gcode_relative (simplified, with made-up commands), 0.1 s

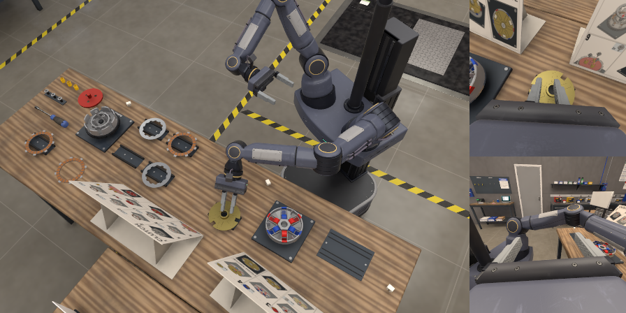R 344 -60 283, -31 95 -7, 94 32 9, 110. L 728 140 76, 54 47 -70, 66 -75 0, 24. Base. Camera 946 697 1329, -24 -49 -84, -84 53 -7

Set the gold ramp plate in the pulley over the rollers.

T2 G91 G1 X0.5 Y-1.2 Z-1.6
